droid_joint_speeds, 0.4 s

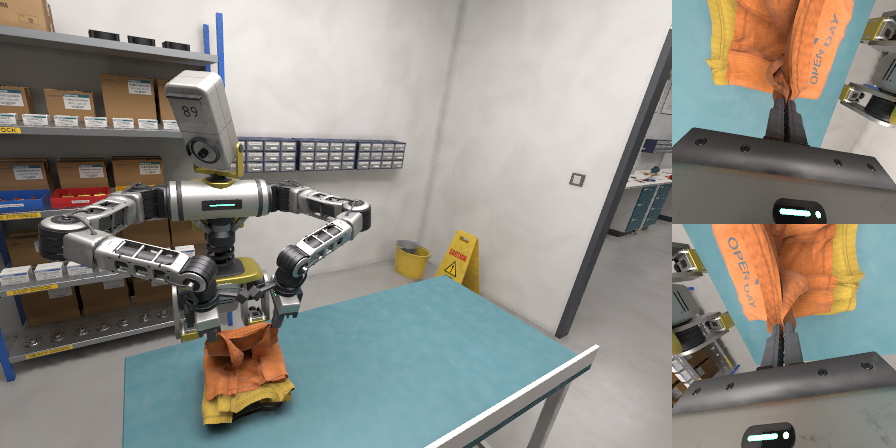R joints 93 26 -101 91 108 -82 -28, 417 -66 1000, -24 10 -96, 97 1 -24, 4. L joints 93 31 -101 94 107 -82 -29, 415 96 1000, -24 -11 -96, -97 -1 24, 4. Torso joints 484. Base. Camera 1130 -99 1555, -85 41 -34, 41 91 8

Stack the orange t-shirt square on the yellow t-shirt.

[-0.15, -0.21, -0.07, -0.57, 0.08, -0.05, -0.37, 1.00, -0.18, -0.19, -0.02, -0.52, 0.03, -0.05, -0.32, 0.95, -0.001, 0.000, 0.000, 0.000]
